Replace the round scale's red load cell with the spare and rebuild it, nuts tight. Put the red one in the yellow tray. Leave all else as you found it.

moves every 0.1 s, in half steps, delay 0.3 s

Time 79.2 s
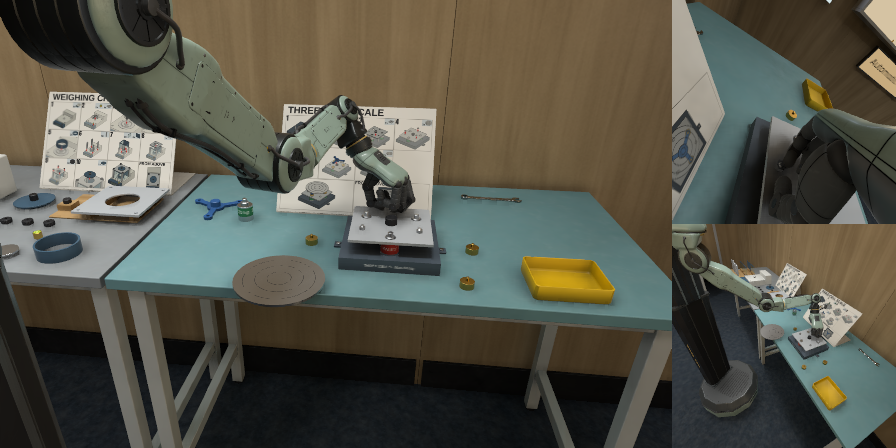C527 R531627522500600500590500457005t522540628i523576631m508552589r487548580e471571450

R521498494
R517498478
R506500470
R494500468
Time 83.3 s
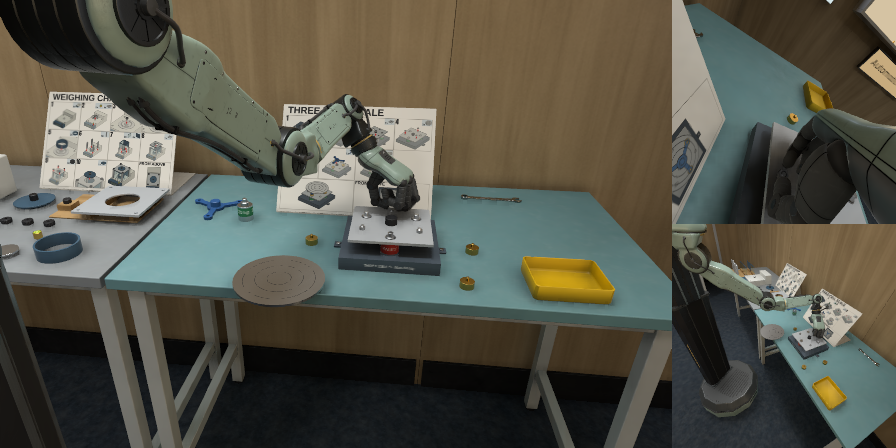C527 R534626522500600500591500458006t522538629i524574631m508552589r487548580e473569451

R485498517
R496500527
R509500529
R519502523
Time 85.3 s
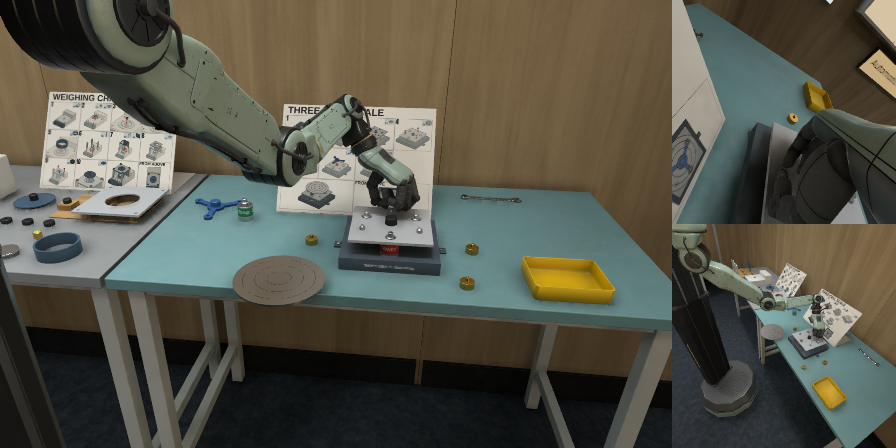C527 R534626522500600500591500458005t522539628i524574631m508552589r487548580e473568451

R499504498498456494500t500503500i500497500
R499500496501478497500t500505500i501495500
hold
Rt500499500i501495500
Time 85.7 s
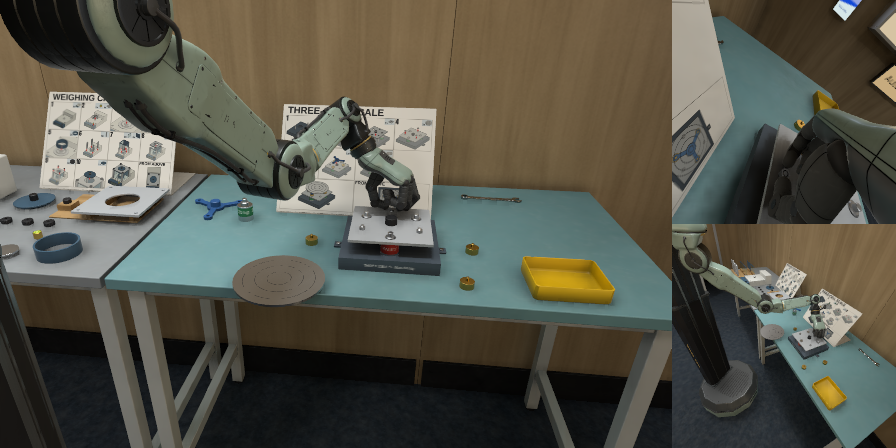C527 R534627523502600499597498475005t522539628i524574631m508552589r487548580e471575446

Rt500499499i500499499r500500499
Rt500502498i500497498m500500498r500500497
Rt501504499m500500496r500500496
R501500502
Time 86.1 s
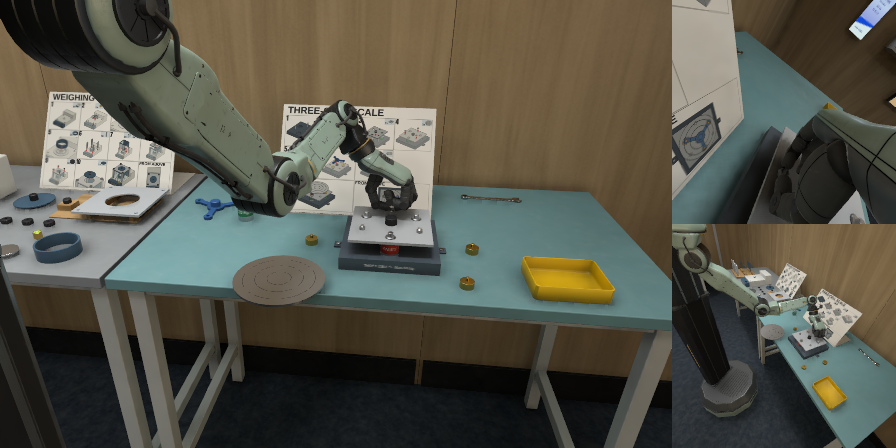C527 R534627522503600500599497485001t522541629i525570631m508552589r487548580e470579443

Rm500500496r500500496
Rm500500496
R502502499500484500500m500500496r500500497
R503502501500454500500m500500496r500501497
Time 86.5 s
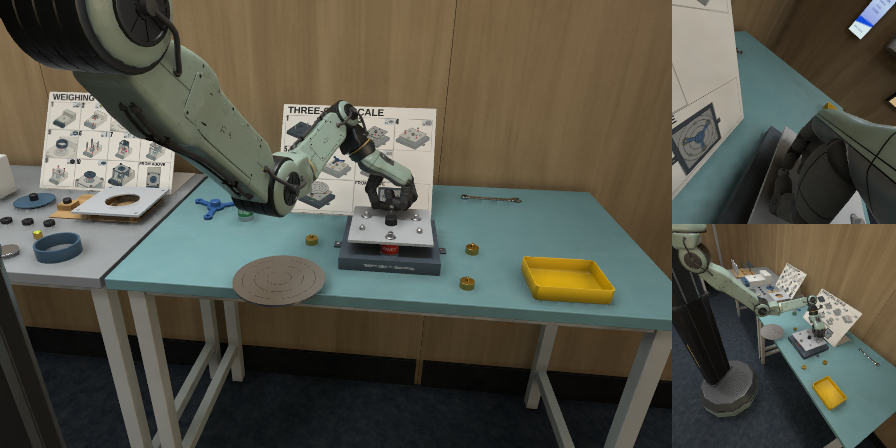C527 R534627522503600500599497485001t522541628i524569630m508552586r487549577e470579443

R503500501500434500500
R502500499500428500500m500501497r500501497
R503502501500428500500
R503502501501430502500
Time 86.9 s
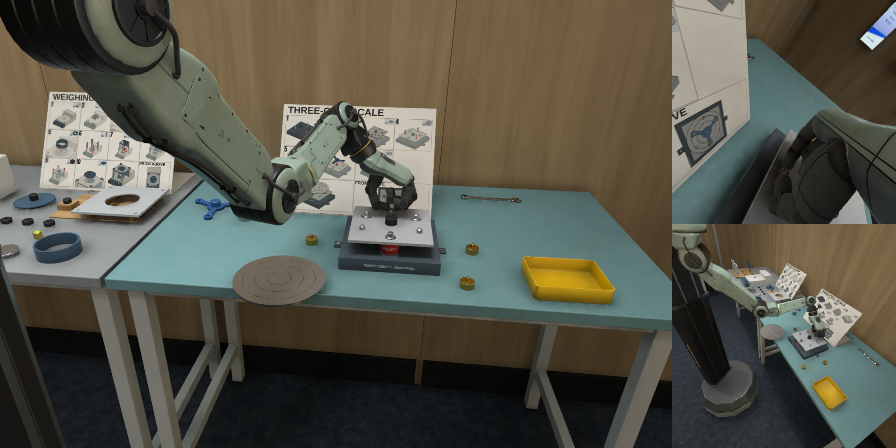C527 R534627522503600500600497501001t522541628i524569630m508553581r487549573e470583439

R503502501501432502500t500503499i500496499m500500499r500501499
R503500501501434502500
R501502502503436501500
R501502502503436501500
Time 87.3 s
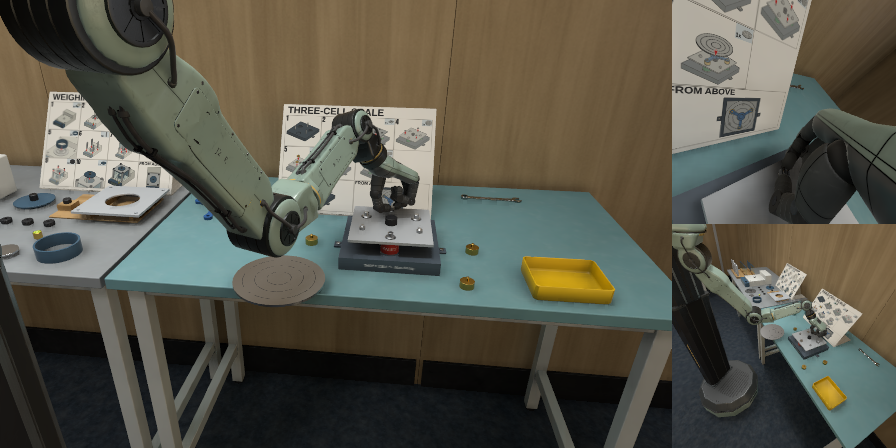C527 R534627523503600500588497547001t523541628i524570630m508553578r487550570e471590428

R501502502501436502500
R501502502501436502500
R501502502501434502500
R500502500500434500500
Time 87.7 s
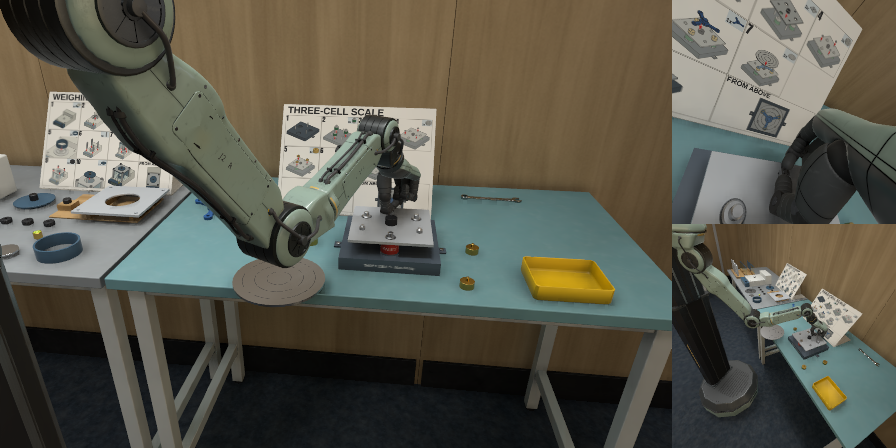C527 R535627523502600502549497587001t522541628i524569631m508553578r487551569e477591424

R500500500500434500500
R499502503499434503500
R500502500499438503500
R500500500499452503500
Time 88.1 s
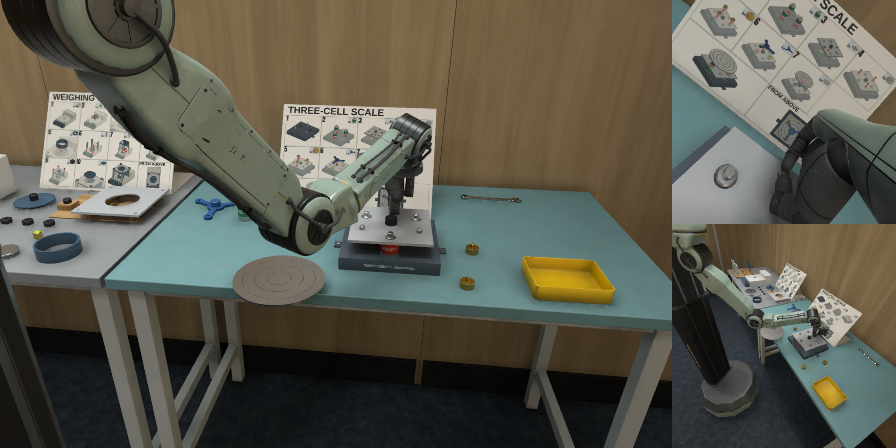C527 R535627524501600503501497600001t522541628i524569631m508553578r487551569e485585426

R500500500501462502500
R500500500500466500500
R500500500500468500500
R498500501498468501500
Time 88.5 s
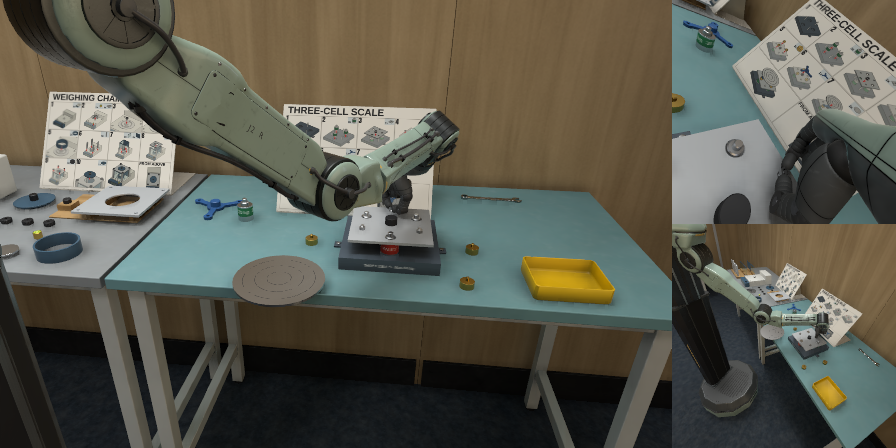C527 R534627524499600502457498590001t522541628i524569631m508553578r487551569e496573433

R500496500498480501500
R499490498500494500500
R499488498
R499486498
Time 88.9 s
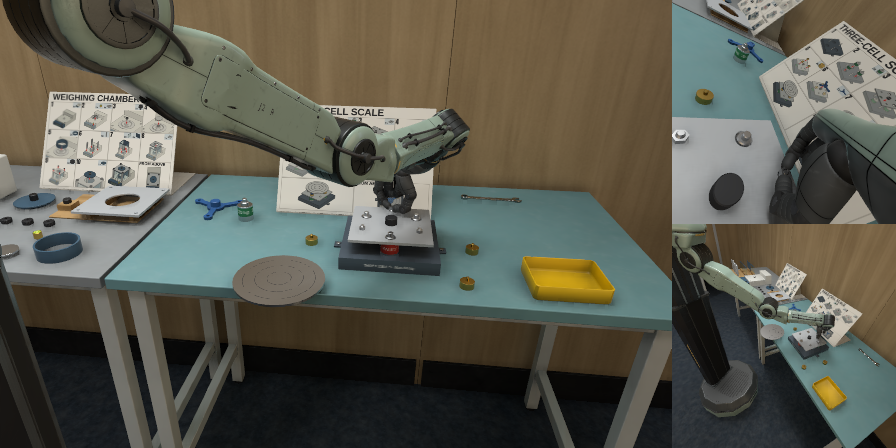C527 R534627524498600502435497576001t522541628i524569631m508553578r487551569e502560440

R500486500
R501490502
R501494502
hold
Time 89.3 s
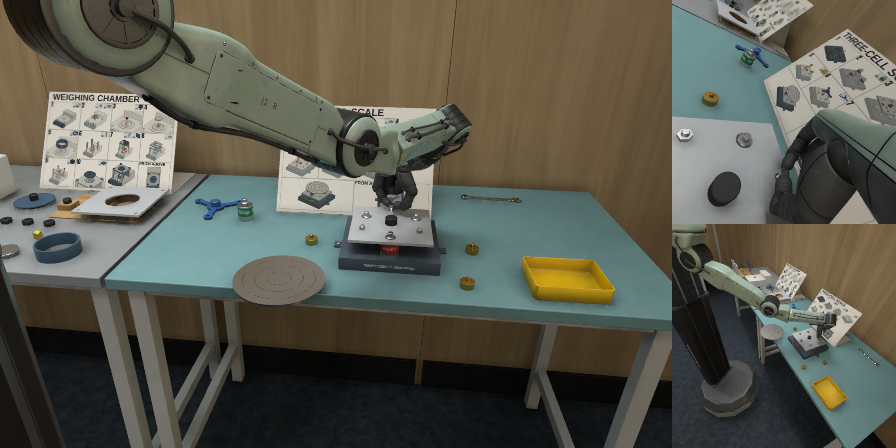C527 R534625524498600502433497575001t522541628i524569631m508553578r487551569e502559440

hold
hold
R485490501500506500500
R469482503500512500500
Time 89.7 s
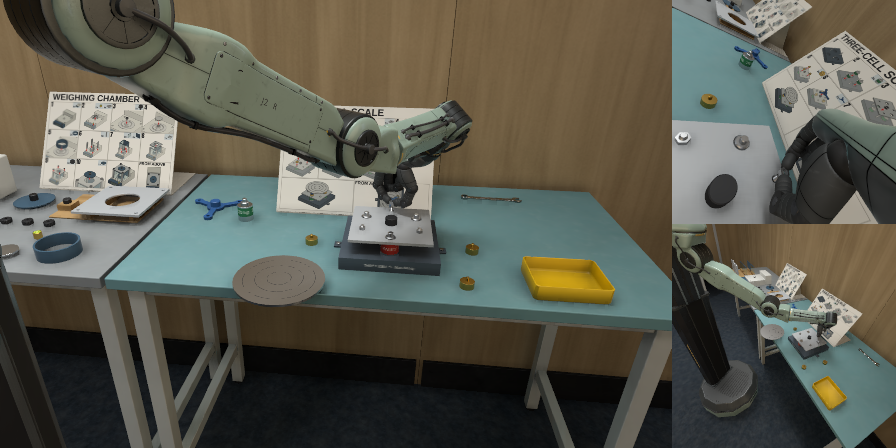C527 R534623524498600502433498575001t522541628i524569631m508553578r487551569e502559440

R454486503500518500500
R446492504500522500500
R443496503498524501500
R439496504498528501500
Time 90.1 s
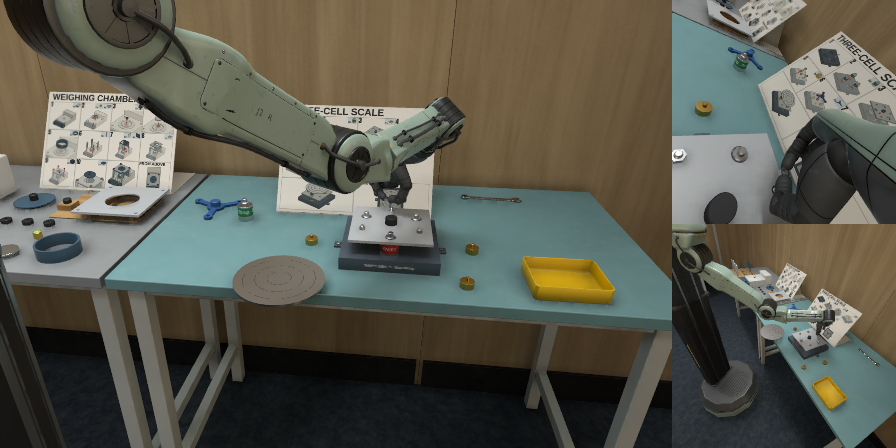C527 R530621525499600502438498579001t522541628i524569631m508553578r487551569e499565438

R430498508500536500500
R421502507499542498500
R417508506497544499500
R417518506498546501500
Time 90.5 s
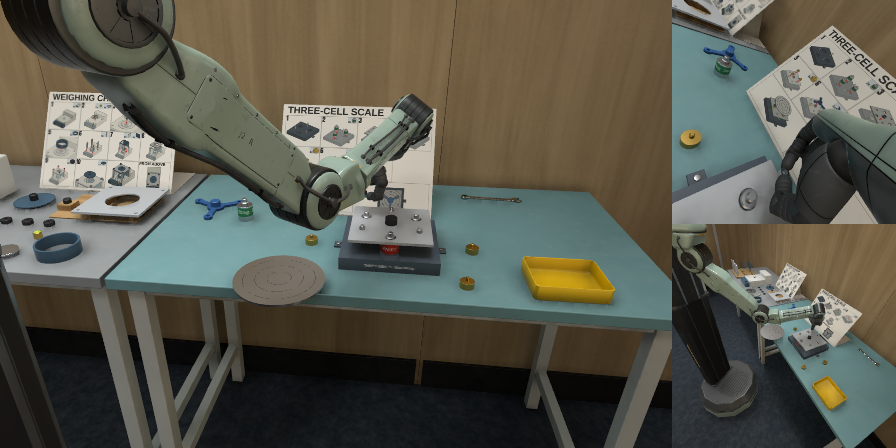C527 R519619526499600502453498588001t522541628i524569631m508553578r487551569e488579433

R424534508500548500500
R432550507500548500500
R446568504500544500500
R463576504500538500500
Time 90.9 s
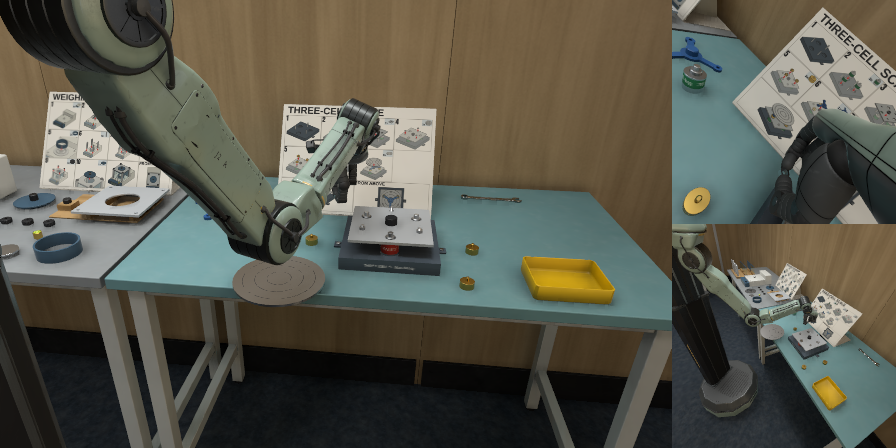C527 R499622527500600501490499599001t522541628i524569631m508553578r487551569e472591426

R481568501500528500500
R494552500499518498500
R500534500
R499520498500502500500t501502499i500498499
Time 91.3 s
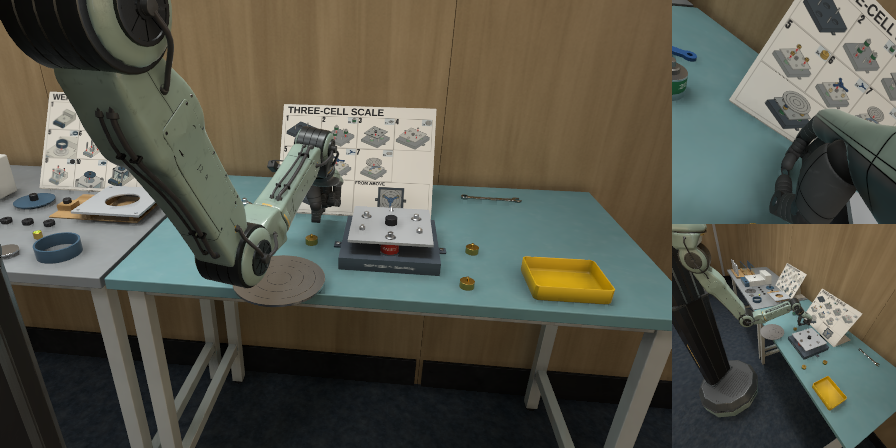C527 R489635528500600500519500598001t522541628i524569631m508553578r487551569e460598419

Rt500501500i500499500
Rt500499500i500501500
hold
Rt500499500i500501500
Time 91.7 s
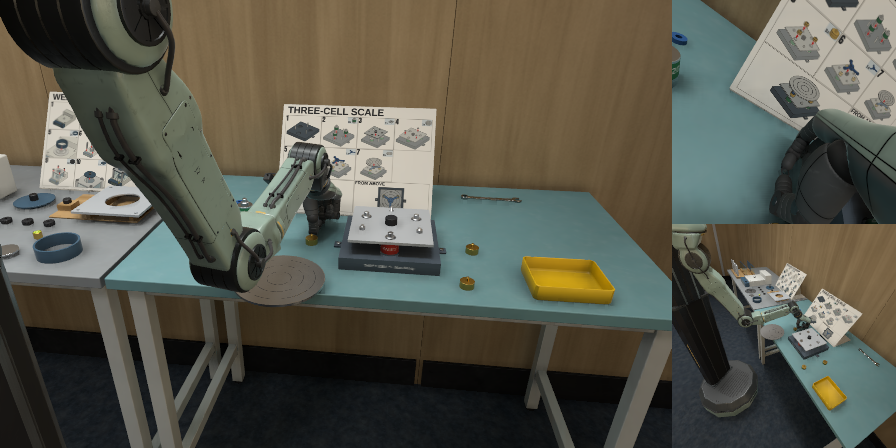C527 R488644528500600500527500596001t522541628i524569631m508553578r487551569e458599418

Rt500499500i500501500
Rt500496500i499504500
Rt500495500i499507500m500499504r500499504
Rt500496500m500500507r500499506
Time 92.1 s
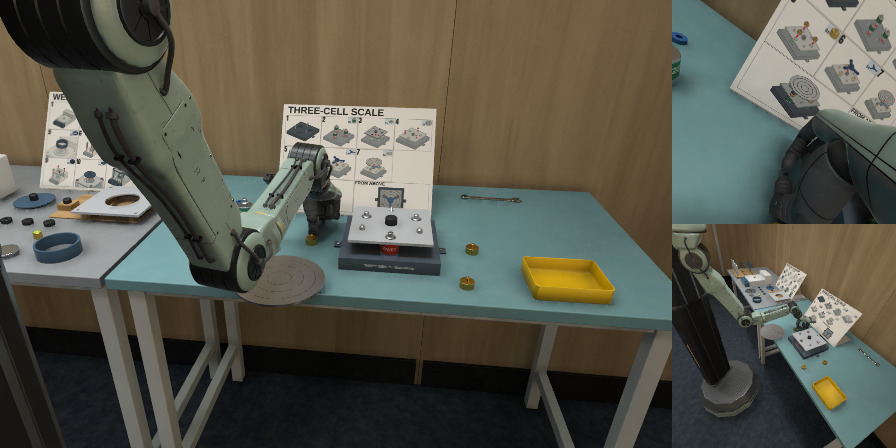C527 R488643528500600500527500596003t522540629i524570631m508553578r487551569e458600417

Ri500503500m500499509r500498508
Rt501500500m500500507r500499506
Ri500499500m500500505r500499504
hold
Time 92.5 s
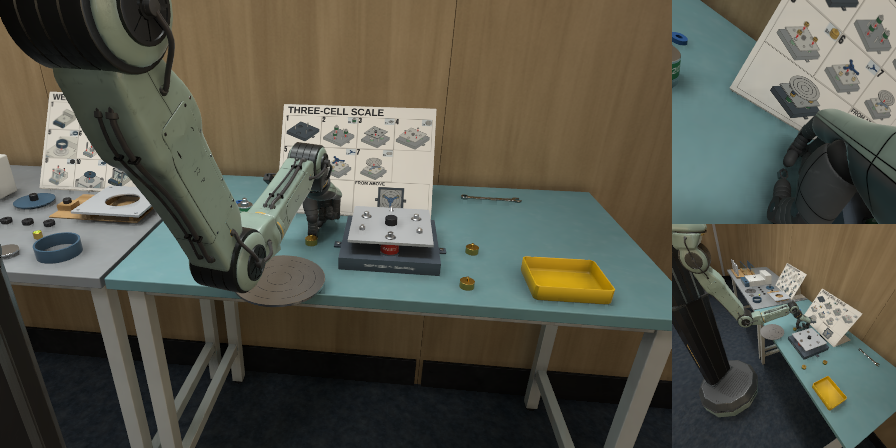C527 R488643528500600500527500596010t522535629i523577631m508553583r487550574e458600417

Rt500501500r500500501
Rr500500501
R500498500t499502500i500499500
R500492500t500501499i501498499r500500499
R500476500500506500500t500503499i501496498m500500496r500500497
R502450499500520500500t500499500i500499500m500500499r500500499
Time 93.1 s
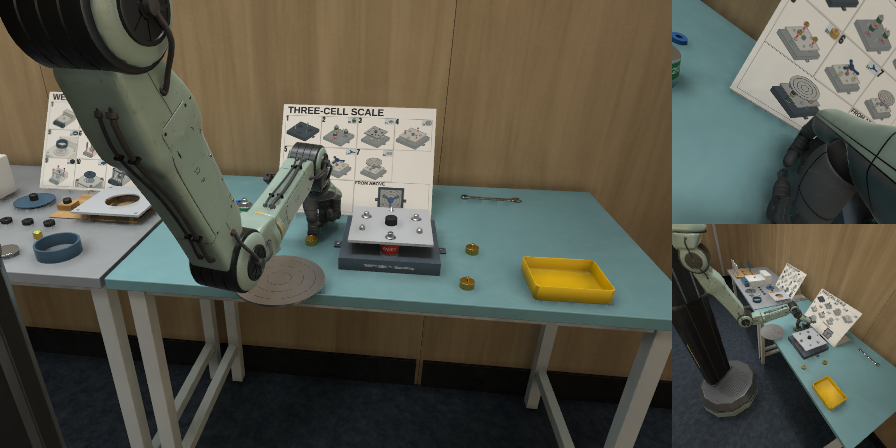C527 R488643528500600500527500596009t523536629i523576631m508553589r487548579e458600417

R507430497500534500500t500499501i499501501m500500501r500500501
R517422489500544500500t500499501
R529426480500552500500i500501500
R545444472497554499500t500501500r500500501
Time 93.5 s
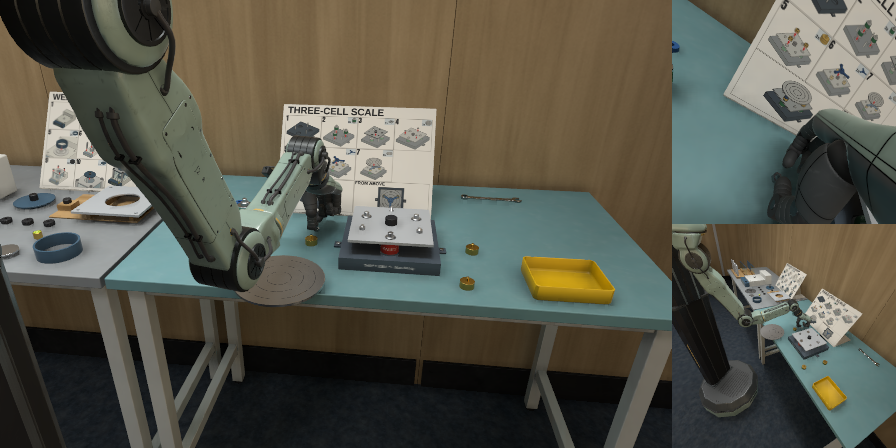C527 R488640528500600500531500595006t522538628i524574630m508553587r487548578e457599418

R555464466497554499500
R558482462498556501500
R560492462497556499500
R560496462497554499500
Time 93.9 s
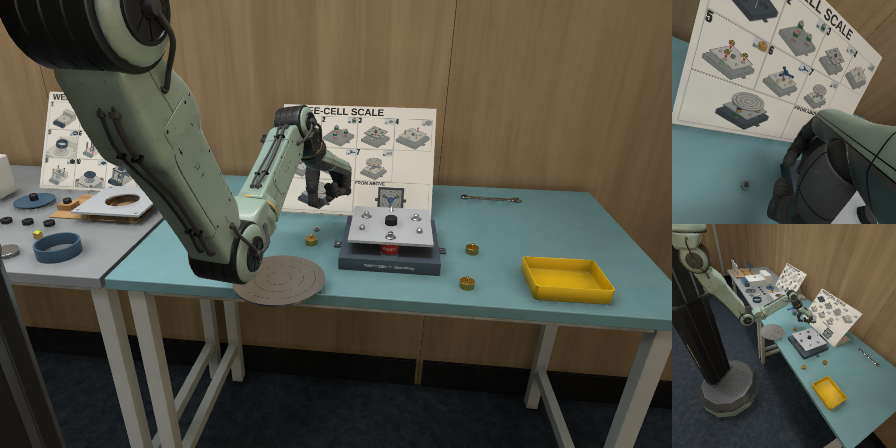C527 R493624525500600501562499579008t522537629i524575631m508553589r487548579e457598421

R558498462499554498500
R558500462499554498500
R560502462497556499500
R560500462497556499500
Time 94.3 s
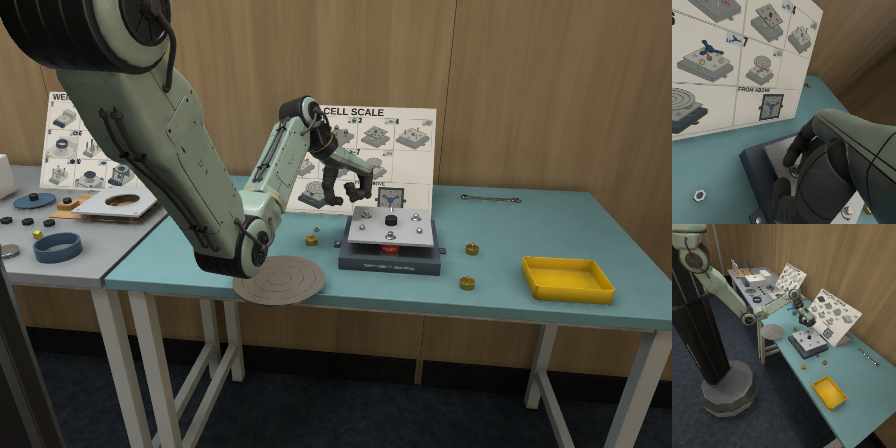C527 R508620516499600500591500542007t522538629i524575630m508553589r487548580e459596423

R560500462497554499500
R563500458498554501500
R568500454500554500500
R574500452499554498500
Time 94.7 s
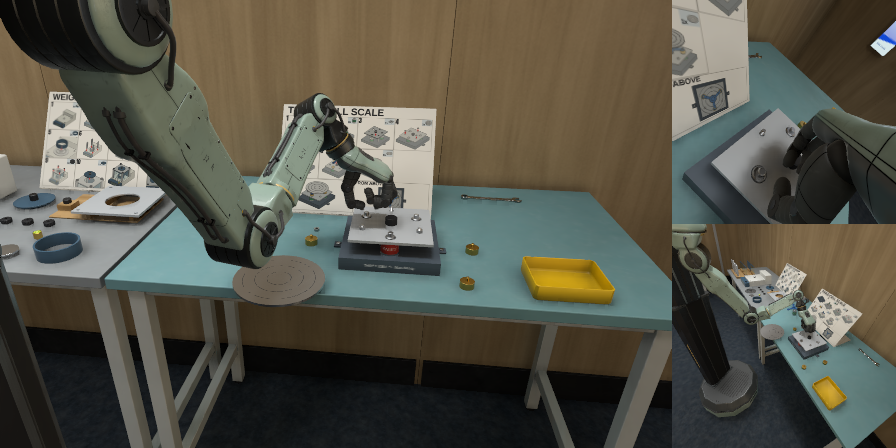C527 R520620508500600500600500502007t522538629i524575630m508553589r487548580e462594427

R570500454497550499500
R560498462497538499500
R543498473500524500500
R522500485500512500500
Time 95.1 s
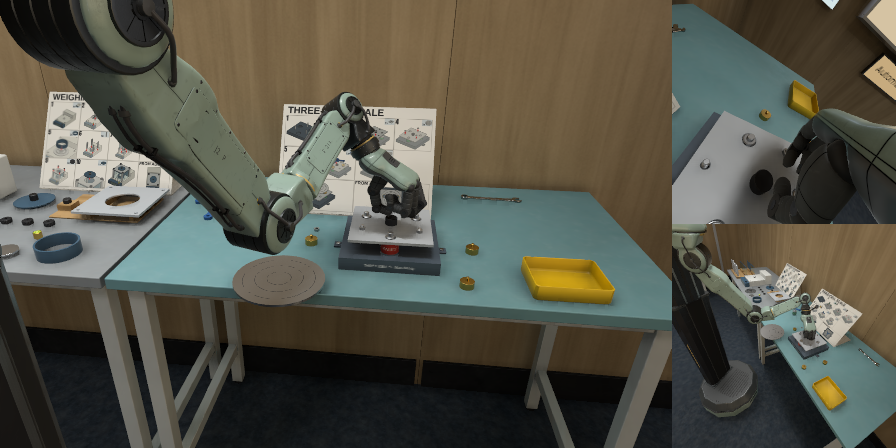C527 R535620498500600501592500461007t522538629i524575630m508553589r487548580e470589431

hold
hold
hold
hold
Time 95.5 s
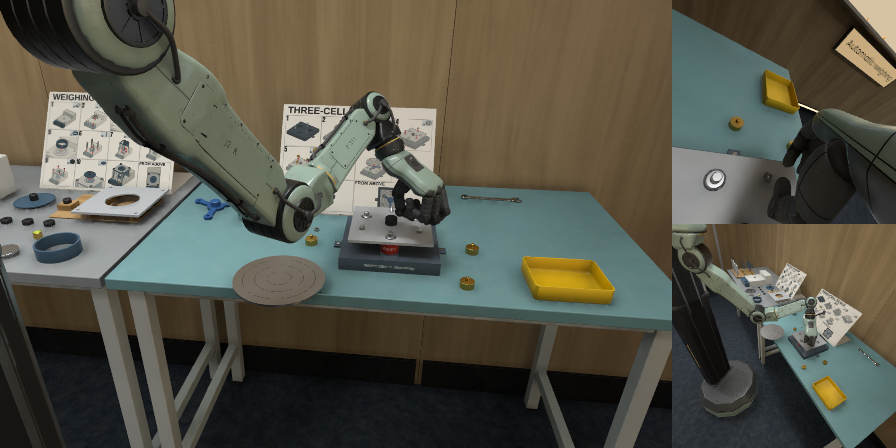C527 R545620491500600500582501443007t522538629i524575630m508553589r487548580e476585433

hold
hold
hold
R503516507
R507530512
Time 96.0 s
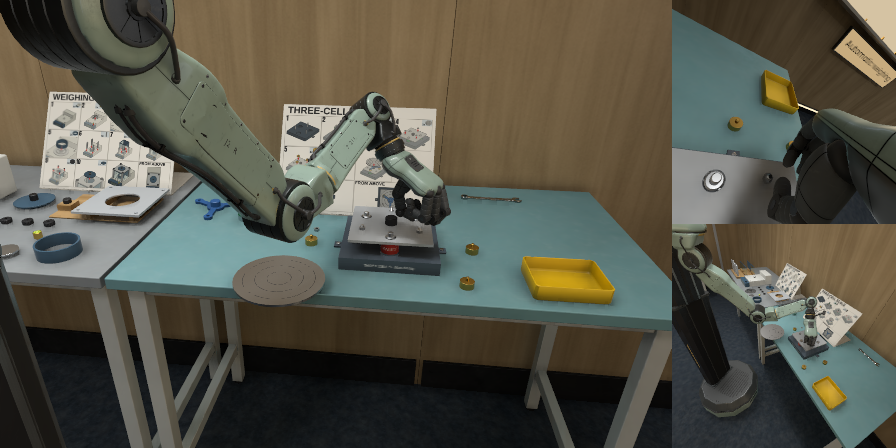C527 R545620491500600500582500443007t522538629i524575630m508553589r487548580e476585433

R505532509
R501526502t500501500i500499500
R493514488t500501499i500498499r500500499
R486504482t500501500i500499500r500500499
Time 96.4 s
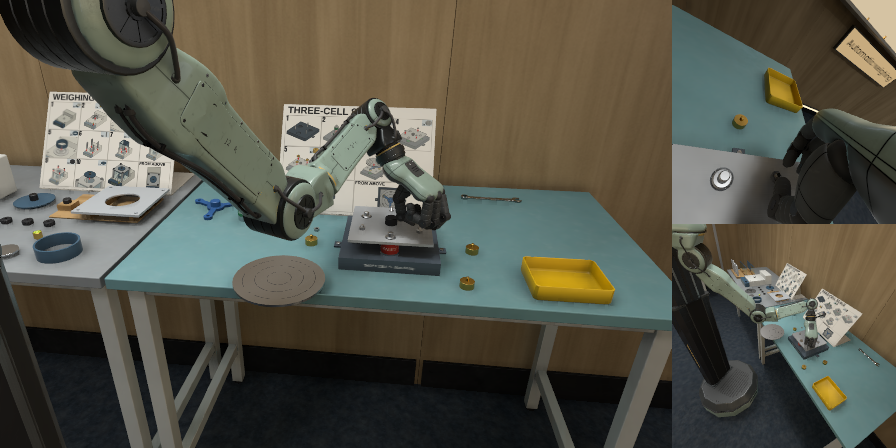C527 R546624493500600500582500443007t522538629i524575630m508553589r487548580e477584433

R485500495t500501499i500498499
R489500517t501504498i501496498m500500497r500500497
R502500527t500500501i500500501m500500501r500500501
R513500527t500499501i500500501
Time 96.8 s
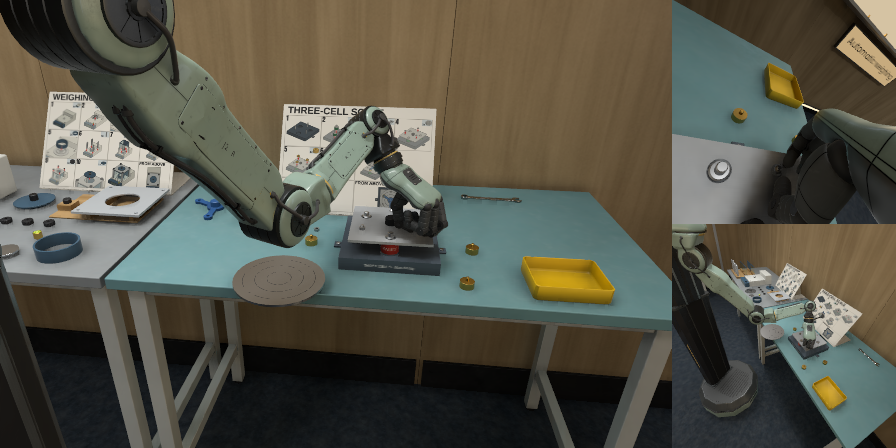C527 R544627491500600500582500443005t522539628i524574630m508553589r487548579e475587431

R521500522
R524502508
R521500488
R516500475
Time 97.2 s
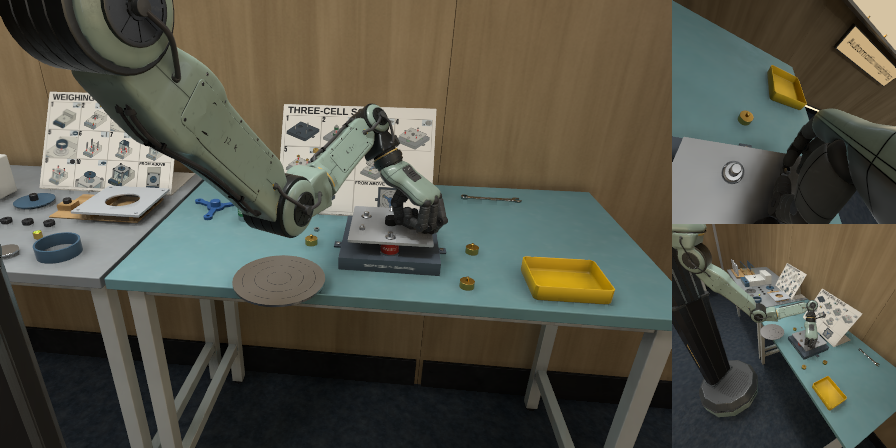C527 R545627495500600500582500443005t523540628i523576631m508552589r487548579e476584434

R502500471
R487502473
R476504477t495504499
R474502488t495505498
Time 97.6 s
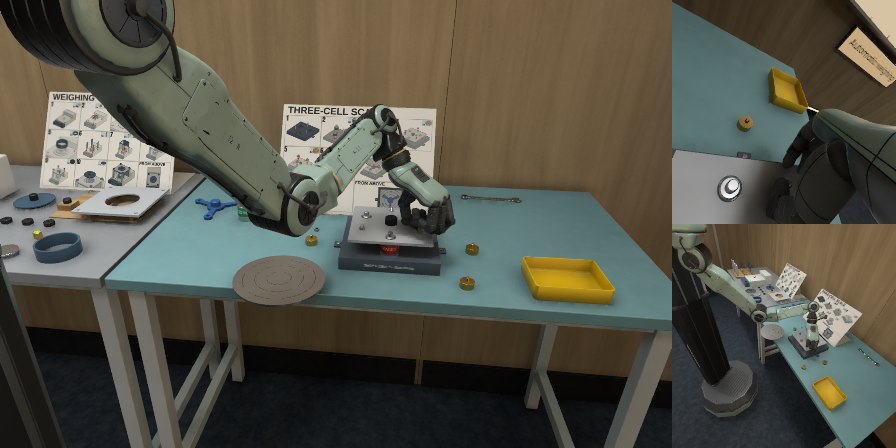C527 R549627494500600500582500443007t524537629i524574631m508552590r487548580e478583434

R478500509t497504498
R485500523t500501500
R501502530t501499500
R513500527
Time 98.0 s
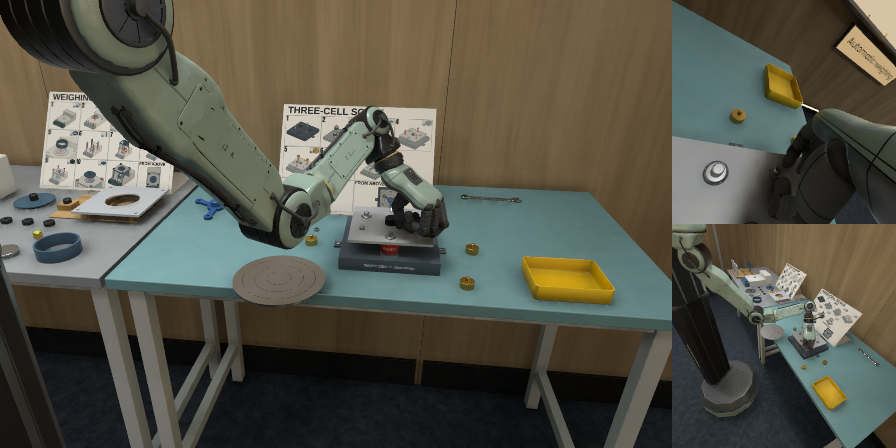C527 R544627491500600500582500443005t522539629i524574631m508552590r487548580e475587431

R522500519
R526502507i501496499
R522502489i500498499
R514500475
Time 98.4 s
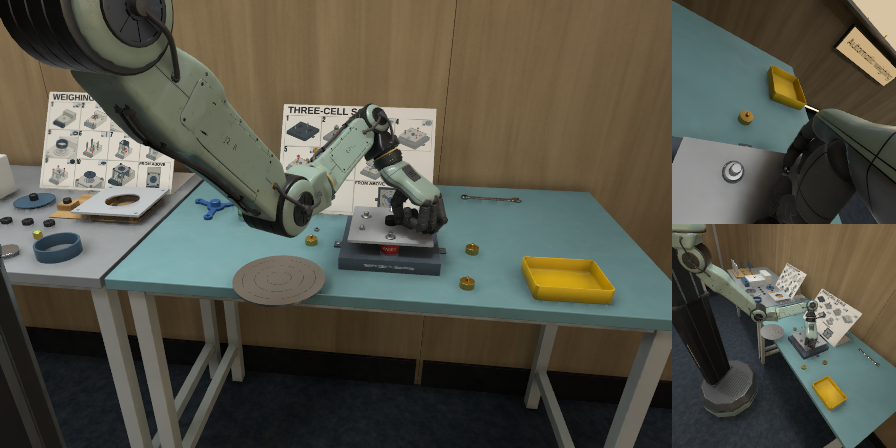C527 R545627495500600500582500443006t522539628i523576632m508553590r487548580e476584435

R501498470
R489500470i500501500
R477502479t495504499
R472504489t495506498
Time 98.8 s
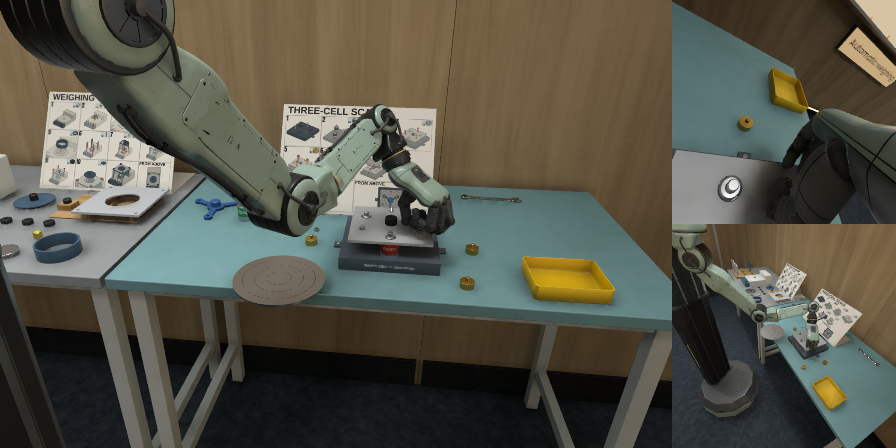C527 R549627494500600500582500443008t525536630i524573630m508553590r487548580e478583434

R479502508
R487500522t500501500
R499500530t501499500
R513500527
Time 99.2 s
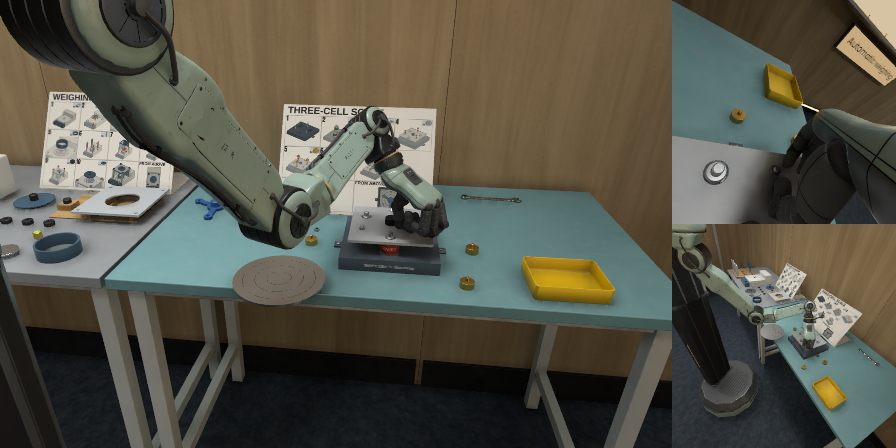C527 R544627490500600500582500443005t521539629i524574630m508553590r487548580e475587431

R522500519
R526502505i501496499
R522500489i500498500
R515498477
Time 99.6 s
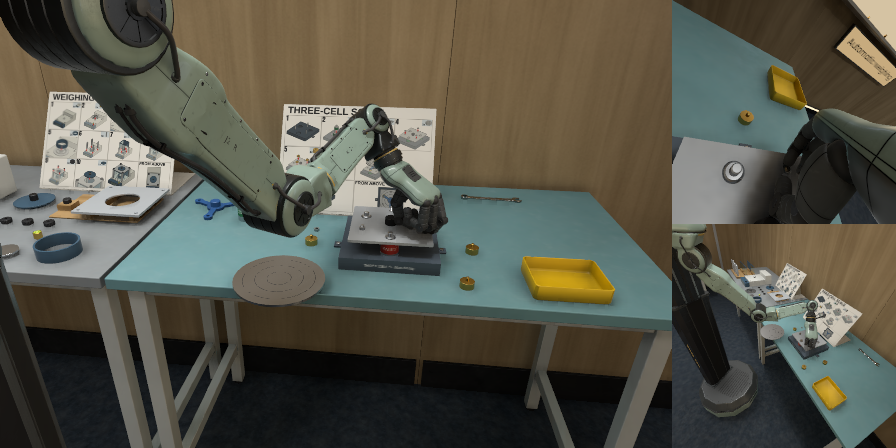C527 R545627495500600500582500443006t522539628i523576631m508553590r487548580e476584435

R499498470i499500500
R487502471i500501500
R476504477
R474502488t495505498
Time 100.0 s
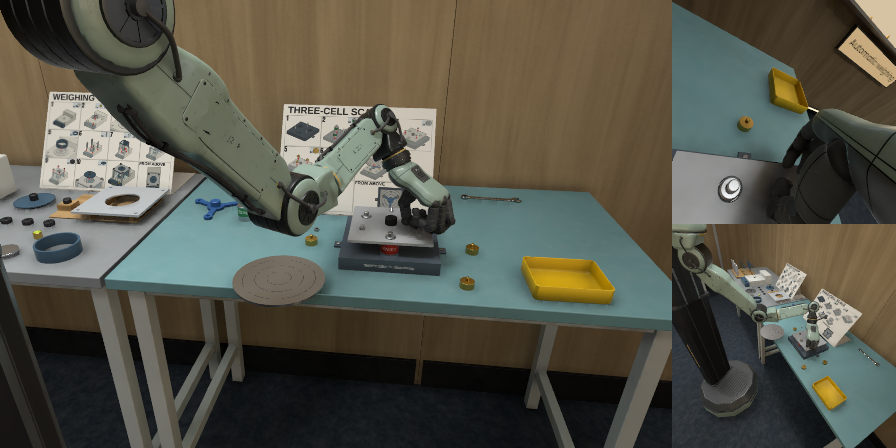C527 R549627494500600500582500443008t525536630i524574631m508553590r487548580e478583434

R480500510
R486502525t500501500
R498502529
R512500525
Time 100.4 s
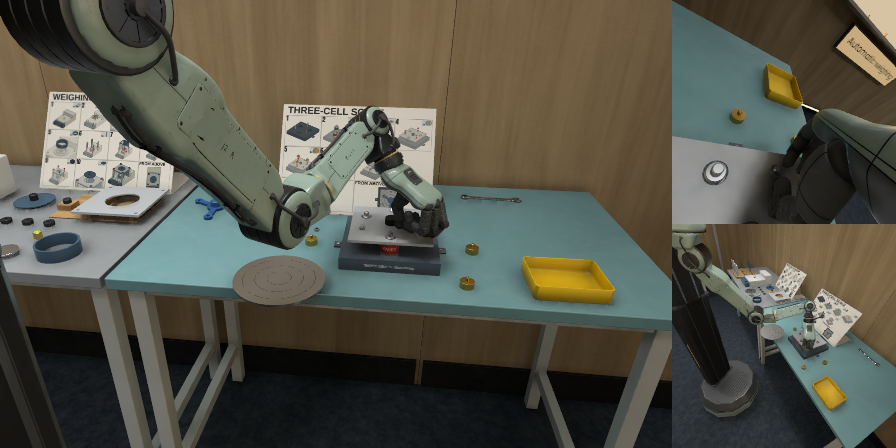C527 R545627490500600500582500443006t522538629i524574631m508553590r487548580e475587431

R522500517t501499500i501497499
R526502507t501500499m500500499r500500499
R522500491t500499500r500500499
R514498475r500500499
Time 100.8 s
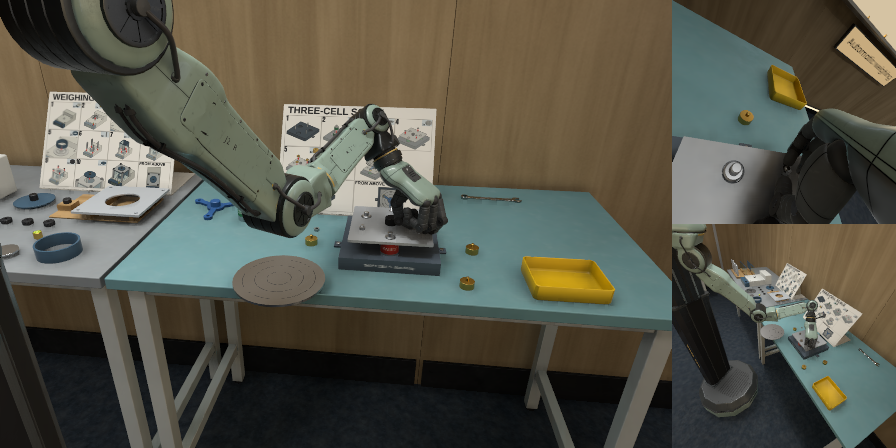C527 R545627495500600500582500443006t522540628i523577631m508553590r487548580e476584434

R501498470r500500501
R489502470r500500501
R476504477t495503499
R472504487t494505498
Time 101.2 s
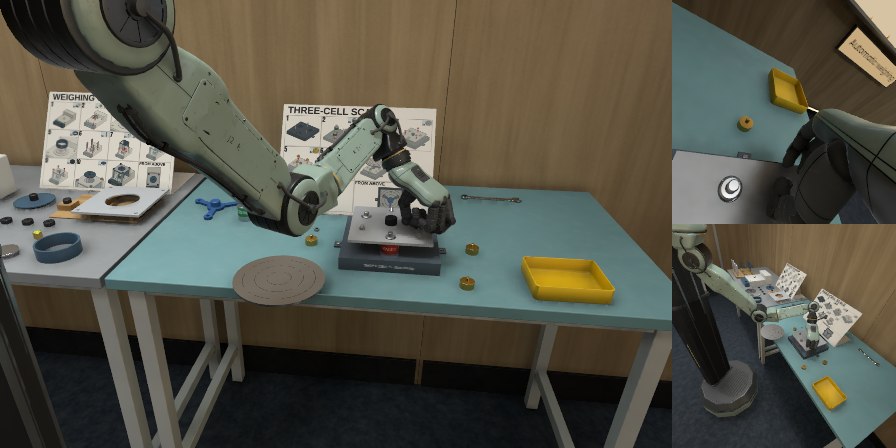C527 R549627494500600501582500443008t525536629i524574630m508553589r487548579e478583434

R479500506t497504499
R485500523t500501500
R499500530
R513500527
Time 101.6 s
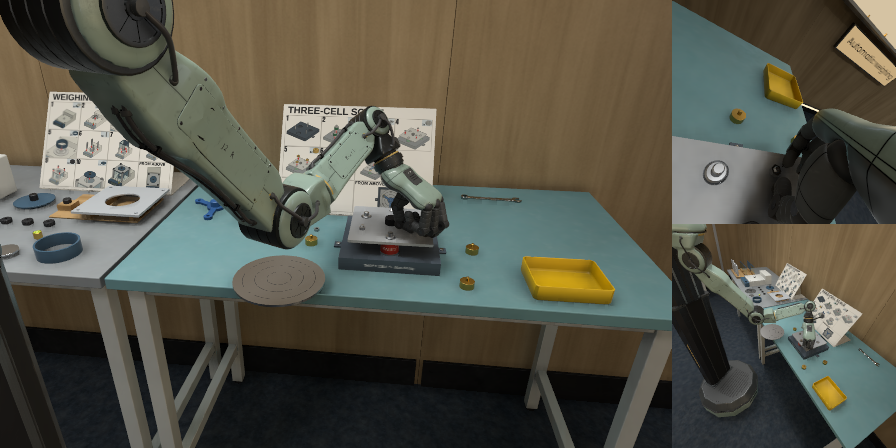C527 R544627490500600500582500443005t521539628i524574630m508553589r487548580e475587431

R522500519t501499500i500497500
R526502507i500496499
R522500489
R514498475
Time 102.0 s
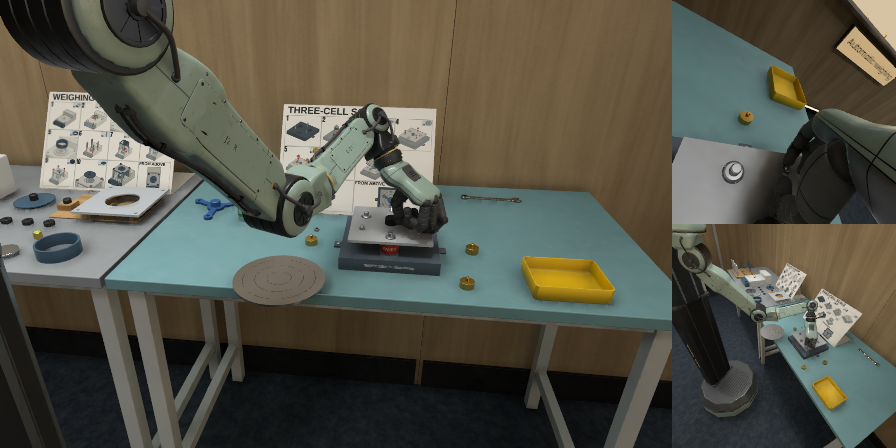C527 R545627495500600500582500443006t521540629i524576631m508553589r487548580e476584435

R501498470i500501500m500500501
R489502470
R476504477t495504498
R474502488t495505498
